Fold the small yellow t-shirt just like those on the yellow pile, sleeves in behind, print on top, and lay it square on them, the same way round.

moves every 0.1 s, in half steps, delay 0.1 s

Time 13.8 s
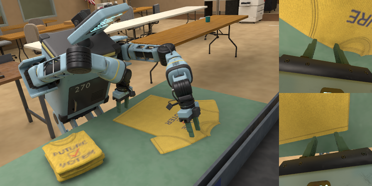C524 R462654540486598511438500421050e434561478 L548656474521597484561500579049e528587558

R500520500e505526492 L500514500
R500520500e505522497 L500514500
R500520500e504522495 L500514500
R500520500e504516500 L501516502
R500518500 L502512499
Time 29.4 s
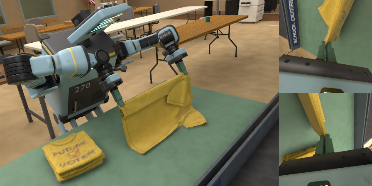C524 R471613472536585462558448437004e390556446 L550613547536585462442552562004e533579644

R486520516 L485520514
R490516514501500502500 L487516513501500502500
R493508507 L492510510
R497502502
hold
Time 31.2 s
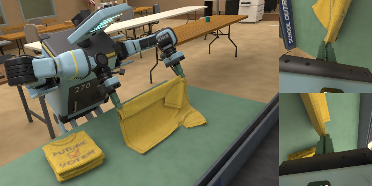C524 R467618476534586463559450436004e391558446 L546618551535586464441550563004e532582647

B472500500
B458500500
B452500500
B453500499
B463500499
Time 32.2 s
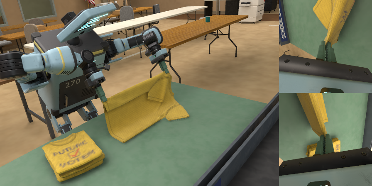C524 R449618495534586463559450436004e373558466 L528618571535586464441550563004e513582667

hold
hold
hold
hold
hold
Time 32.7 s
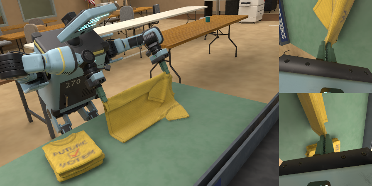C524 R449618495534586463559450436004e373558466 L528618571535586464441550563004e513582667

hold
hold
hold
hold
hold
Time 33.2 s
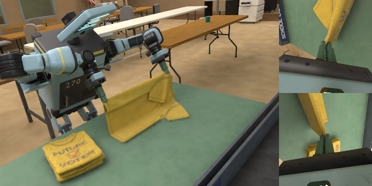C524 R449618495534586463559450436004e373558466 L528618571535586464441550563004e513582667

hold
hold
hold
hold
hold
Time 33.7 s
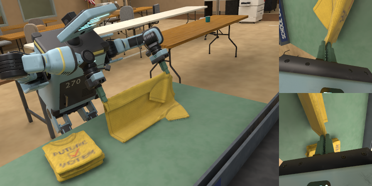C524 R449618495534586463559450436004e373558466 L528618571535586464441550563004e513582667

hold
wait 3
R498502501 L498502501
R494508506503500501500 L494508506502500503500
R489516512505498504500 L489514512505500504500
R486520516506498506500 L486520516505500504500
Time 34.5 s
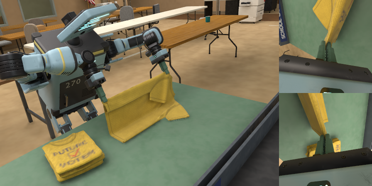C524 R448618496534587463559450436004e373558466 L528618571534587464441550563004e513582667

R483522518506500506500 L483524518506500506500
R479526520507500507500 L482526521507500507500
R478530521507500507500 L481528522507500507500
R479532523507500507500 L477530524507500507500
R477532524508500509500 L475532525510500508500
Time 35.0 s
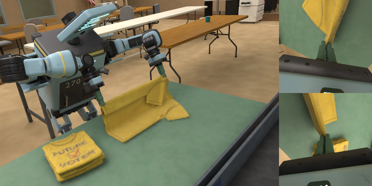C524 R443625501529591469562458434004e374561465 L523625576529591469438542566004e512584670

R475534525508500509500 L475534525510500508500
R474534526510500508500 L475534525508500509500
R475534528510500508500e505512497 L475536528508500509500
R475536528511500510500 L475538528511500510500
R474538526509500511500 L477538527511500510500
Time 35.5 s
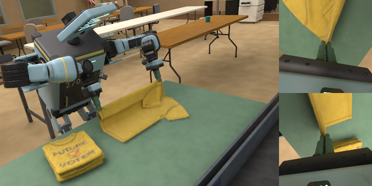C524 R437635508522595477565468431004e376566464 L516635583522595477436532570004e510586673

R474538526509500511500 L475538525511500510500
R475536525511500510500 L474536526511500510500
R475536525511500510500 L475536528509500511500
R477536524511500510500 L478534525509500511500
R477534524510500508500 L479534523510500508500
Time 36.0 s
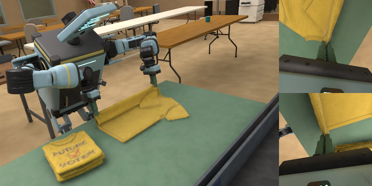C524 R430645515513598487567481428004e378572463 L509645591513598486433519572004e508588675

R479534523507500507500 L479534523509500506500
R481532519506500506500e512516504 L481532519506500506500
R483530518505500504500 L483530518503500505500
R485528517505500504500 L486526516503500505500
R487524513 L487524513
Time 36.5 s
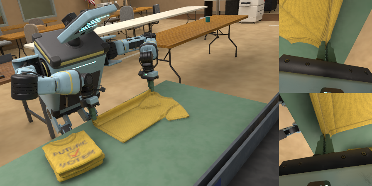C524 R425654521507599493568490427004e380579463 L504654596507600493432510573004e507591677

R489520509502500503500 L490522511504500502500
R494512506 L494512506
hold
R500500500
hold
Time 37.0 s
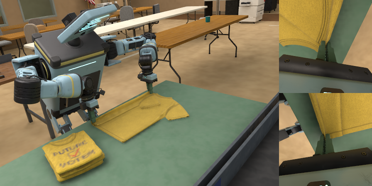C524 R422659524505600495568493427004e382582463 L502659599505600495432507573004e507591677

hold
hold
R500500500500500500536 L503500501500500500536
hold
hold
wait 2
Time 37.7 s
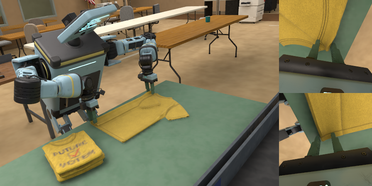C524 R422659524505600495568493427039e382582463 L502659599505600495432507573039e507591677

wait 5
R500498500 L500498500
R499488498501500502500 L500488500501500502500
R499476498504500502500 L503476501505500504500
R499470498505500504500 L503470501505500504500
R498470497506500506500 L503470501505500504500
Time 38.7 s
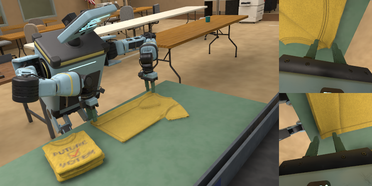C524 R422656523504600496568495427040e381580463 L502656599503600497432505573040e507591677

R501470497505500504500 L503470501505500504500
R502470496502500503500 L504470500505500504500
R511470484502500503500 L519470486
R521468470 L536470470
R527468464 L543468463
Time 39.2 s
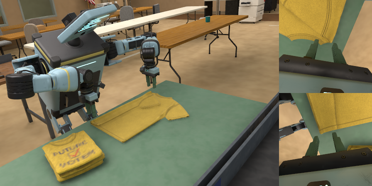C524 R424646521500600500568500427040e377576462 L506647597500600500432500573040e509589674

R527468464e486478500 L543468463
R528468466 L543468466
R526470467 L543468466
R526482470 L534480464499500498500
R525496475 L524492463e518488468
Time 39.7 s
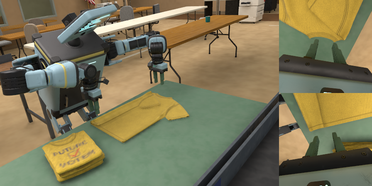C524 R431638511500600501568500427040e373572462 L517638587500600500432500573040e515586665

R526502477 L524496459496500498500e516486466
R530500472 L527496452495500496500e515488460
R535500469 L529496449495500496500e515488455
R537500465 L532494442494500494500
R539500464 L534492438494500494500
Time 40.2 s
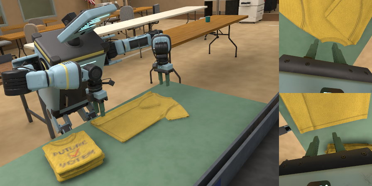C524 R438638504500600501568501427040e375572462 L524637576502600497432503573040e519583654

R540500463 L536494437494500494500
R542502462 L538494436494500494500
R542500462 L536492437494500494500
R540500466 L534492438494500494500
R538500467e511506503 L534494441495500496500e508488448
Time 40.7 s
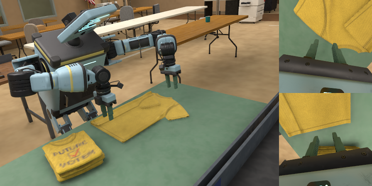C524 R450638492500600501568501427040e379575463 L534634557507599492432511573040e523581639

R536500468e521500511 L531494445497500495500
R533500470497500499500 L527494450496500493500
R527500476 L524496459495500496500
R522500479 L521494466496500498500
R513500487 L511498479
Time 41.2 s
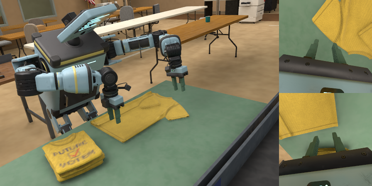C524 R459638484500600500568500427040e385575465 L542633543511599488433516572040e524579626

L503500493499500498500
hold
hold
R502512499500500500496 L501516490502500503495
R506526499 L501534478506500506500
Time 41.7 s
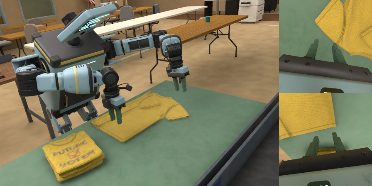C524 R460638483500600500568500427039e386576466 L543633541511599488433517572039e524579624

R508532497 L499542472507500507500
R508530497 L500538474506500506500
R506528499 L501538476506500506500
R506530499 L501538476506500506500
R506530499 L500538474506500506500
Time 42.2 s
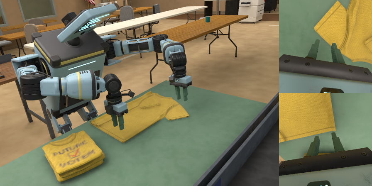C524 R462645483500600500568500427036e388580466 L543643535506600493432509573035e524583613

R506528499 L498538475506500506500
R505528497 L501536478508500505500
R505526497 L501532483508500505500
R504524500 L500528486
R503522501 L500524493
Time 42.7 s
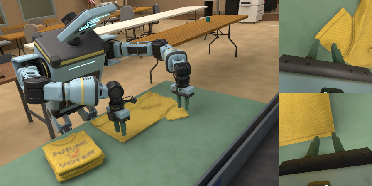C524 R463654482500600500568500427036e389584467 L543653528500600501432499573035e521589602

R500520500 L501522497
R500518500 L500520500
R500520500 L500522500
R500520500 L500520500e501502497
R500520500e503506501 L500518500
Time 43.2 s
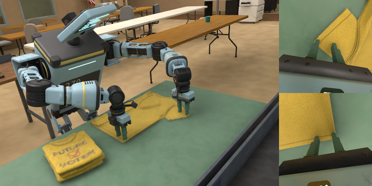C524 R464659482500600500568500427036e390588467 L543659527500600500432500573035e521592600

R500516500 L499514498
R500508500 L502510499
L500508500
hold
hold
R500508500501500502497 L500508500501500502497
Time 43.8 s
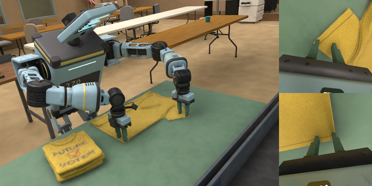C524 R464661482500600500568500427036e391588467 L543661527500600500432500573035e521592599

hold
R500508500502500499497 L500508500501500502497
hold
R498508501500500500497 L498508501500500500497
hold
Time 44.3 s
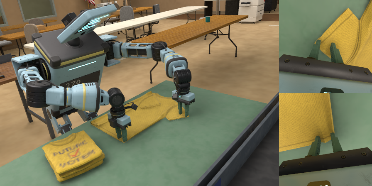C524 R464661482501600500568500427028e390589467 L543661527500600500432500573027e521592599

R500508500501500502497 L501508502501500502497
hold
R500508500500500500497 L500508500503500501497
hold
R499508498501500502497 L499508503501500502497
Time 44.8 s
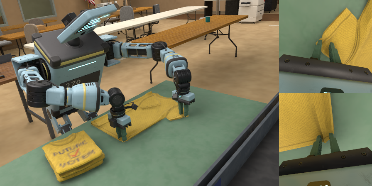C524 R464661482501600500568500427022e391589467 L543661527500600500432500573021e521592599

hold
R500508500500500500497 L501508502500500500497
hold
R497508499500500500497 L500508500503500501497
hold
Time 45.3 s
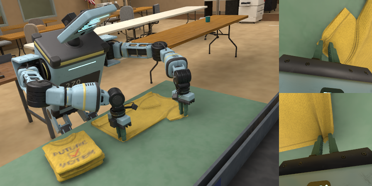C524 R464661482501600500568500427015e391589467 L543661527500600499432501573014e521592600

R500508500501500502497 L499508503501500502497
hold
R500508500501500502497 L500508500500500500497
hold
R497508499500500500497 L501508502503500501497
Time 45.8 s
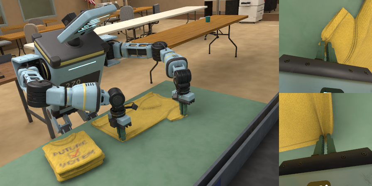C524 R464661482500600500568500427009e391589467 L543661527500600499432500573007e521592599

hold
hold
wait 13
R498500501501500502497 L499492503500500500497
R498494501 L498476504
R498490501 L496466505
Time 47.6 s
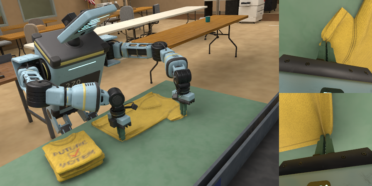C524 R464661482500600500568500427003e390588467 L543661527500600500432500573002e521592600

R497486502 L493464507500500500504
R495486503 L490464511
R494486506500500500504 L486464516
R494486506 L484464520
R493486507 L481464522
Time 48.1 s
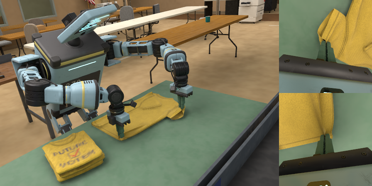C524 R463658483500600501568500427003e389587467 L541651530500600500432500573002e522587604

R493486507 L479466523
R493486507 L475466525
R491486508 L475466525
R490486511497500499500 L474466526
R490486511495500496500 L473466529500500500500
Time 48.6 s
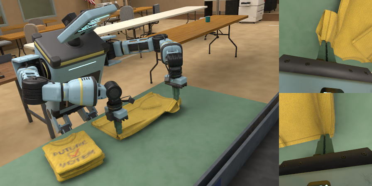C524 R461654485500600500568500427003e388584466 L535641536500600500432500573002e524582613

R490486511494500494500 L474466530499500498500
R490486511492500491500 L471466532498500497500
R489488512489500490500 L467470535498500497500e499482543
R487490513488500489500 L464478537496500498500e498486546
R486492516486500485500e485480495 L463486539495500496500e498494546
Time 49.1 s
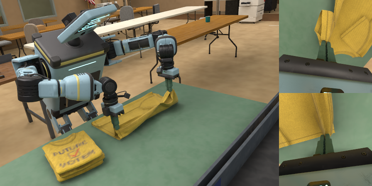C524 R458650488506600494568492427003e384580465 L528633544502600498432503573002e524578623

R485498514483500485500 L463496542495500496500e498502549
R487498513482500483500 L463502539494500494500e496504547
R487506513482500483500 L464514537494500494500e496510543
R489506512482500483500 L467520535495500496500e496512543
R490506511482500483500 L470526531495500496500e496510538
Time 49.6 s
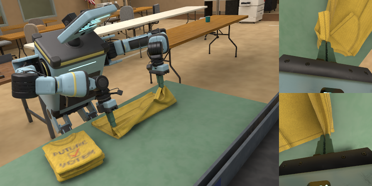C524 R454649492521595477565469430003e381577464 L517632556508599492432511573002e523578636

R490508511482500483500 L471528530494500494500
R492510510483500485500 L475528528494500494500
R493510507484500486500 L477530527495500496500
R493510507484500486500 L477532524495500496500
R493510507487500487500 L477530524495500496500
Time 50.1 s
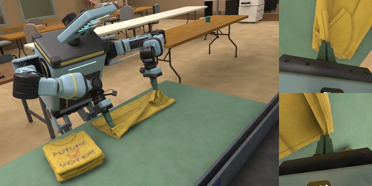C524 R452651495534587463559450437003e382578464 L510638563512598487433518572002e522582646

R493510507488500489500 L479530523496500498500
R494512506489500490500 L481532519496500498500
R496512505493500493500 L483534518
R496512505494500494500 L486534516499502498500
R498510504495500496500 L490532511
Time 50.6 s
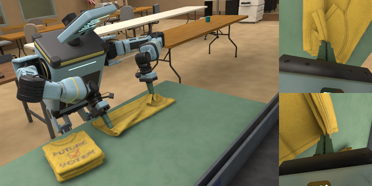C524 R450654496543577454553437443003e385582465 L504647570515597484433522571002e521586651

R499510503498500497500 L493532507499500498500
R498510501e503502501 L496530505
R497510499 L497526502
R500504500497500499500 L498516501
hold
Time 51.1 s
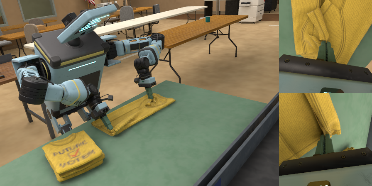C524 R450657497545575452551434445003e387584465 L502657572516597483434524571002e520590652

R500500500500500500500
hold
hold
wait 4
R497500502
R494500506 L498500501
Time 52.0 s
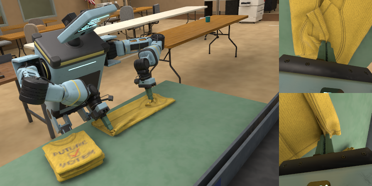C524 R450657497546574451551433446003e387584466 L502657572516597483434524571002e520590652

R493500507
R494500509 L499500503501500502500
R492500510 L499498503
R492500510 L498498501501500502500
R490500511 L498500501
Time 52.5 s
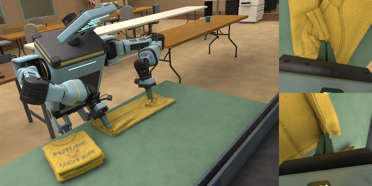C524 R448657499546574451551433446003e387584466 L501657572515597483434523571002e520590652

R490500511 L498500501501500502500
R491498508 L498500504
R493498507
R493500507 L498498501503500501500
R494500506
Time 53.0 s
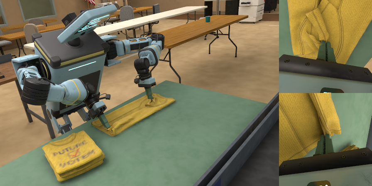C524 R445657502546574451551433446003e388585466 L501657573514598484434521572002e520590653

R497500502 L500500500
hold
hold
R500500500
R500500500500500500519 L500500500500500500520
hold
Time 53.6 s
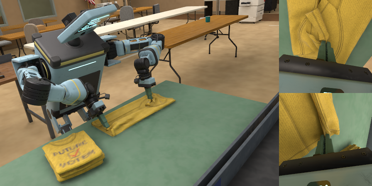C524 R445657502546574451551433446003e388585466 L501657573514598485434520572002e520590652

hold
hold
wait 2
L498498501
R496496505501500502500 L496494505502500503500
R490490511505500504500 L492490510507500507500
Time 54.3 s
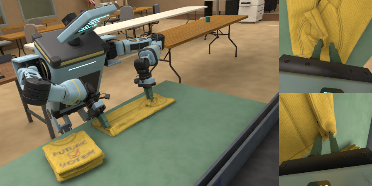C524 R445657503546574451551433446022e388585466 L501657573514598485434520572022e520590652

R489488512505500504500 L490490511510500508500
R488490510505500504500 L489488509510500508500
R489490512505500504500e501486502 L489488509510500508500e502486496
R489488512503500505500 L492486510508500509500
R493480507508500509500 L494478509507500507500
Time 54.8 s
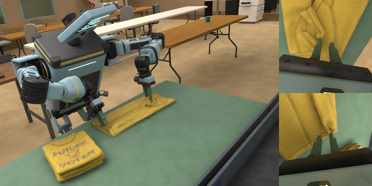C524 R442655505543578454553437443022e388583466 L498654576508599492433511573022e521588651

R496470505514500515500 L493468507509500506500
R498466504517500515500 L493462504509500506500
R497466499517502515500 L495464503506498506500
R501472487518508514500 L494472499502492503500
R507478477519514512500 L493480493501484502500
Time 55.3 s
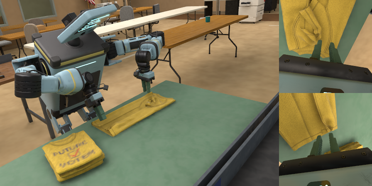C524 R440648507534586463559450437022e383576464 L496646578501600499432501573022e521585651

R510482470518518510500 L490482485502478499500
R510480468516518511500 L487480482500474500500
R509480469517518513500 L487476482500470500500
R510482470519518512500 L487474482500468500500
R510482470518520510500e489502497 L486474481500468500500e504478472
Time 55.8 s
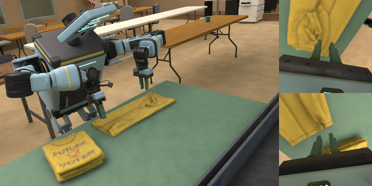C524 R442641500520595476553469421022e376574462 L494640574500600500419500559022e522582645

R510482470516520511500e492494498 L484476479500468500500e504476472
R510480470516518511500 L487476480500470500500
R510478470516518511500 L489478483500472500500
R510480470518518510500 L489482486500476500500
R509482473518518510500 L491484489500482500500
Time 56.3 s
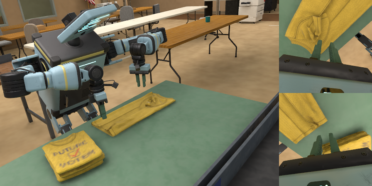C524 R445635491505600492538491408022e374574461 L489632569499600500405499530022e523577638

R505490482 L496490493500490500500
L499498498500496500500
R500500500500500500500
hold
L502502496500498500522
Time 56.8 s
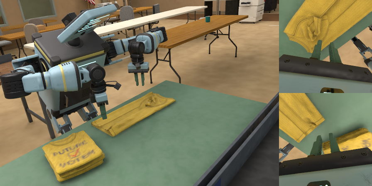C524 R446633487501600500531500405022e374575461 L488630567500600500402500521022e523576636

R500500500 L514508489500486500500
L526516481500472500500
L531518478500466500500
L533518477499464498500
L533520477499464498500e501500490
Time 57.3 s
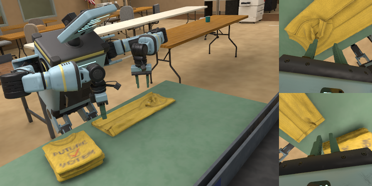C524 R446633487501600500531500405022e374575461 L492633564499600500400499507044e523577634

L533520477500464500500
L533516474500464500500
L533518477500464500500
L533520477499466498500
L533520477499466498500
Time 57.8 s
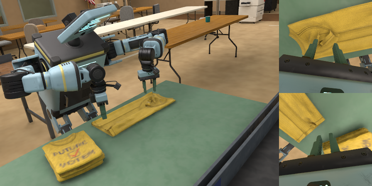C524 R446633487501600500531500405022e374575461 L502638557499600500405499469044e524578631

L529520479500464500500
L524522482500466500500
L518528487499476498500
L512532490499484498500
L507534493500488500500
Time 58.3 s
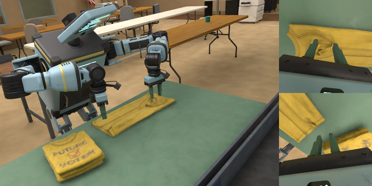C524 R446633487501600500531500405022e374575461 L509644552499600500418499443044e525581627

L504536495500488500500e501510490
L502534496499488498500e500504493
L502530499500490500500
L500524500500494500500
L498522504
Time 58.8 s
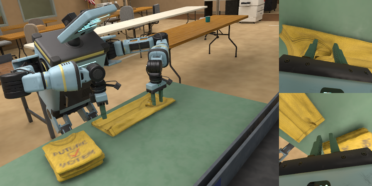C524 R446633487501600500531500405022e374574461 L511653550500600500425500433044e525584625

L496514505
L493510507
L490506511
L487504513
L485500514
